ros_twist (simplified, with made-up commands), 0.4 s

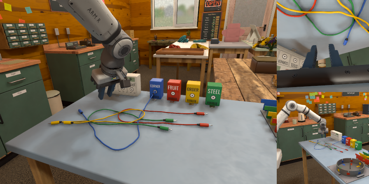R 656 272 79, 11 50 -86, -98 19 -1, 26. Camera 290 -189 312, 72 59 -37, 62 -78 -4

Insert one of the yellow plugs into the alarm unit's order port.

twist: {linear: {x: -0.104, y: 0.059, z: -0.001}, angular: {x: -0.02, y: 0.01, z: 0.70}}
gripper: {position: 0.026}
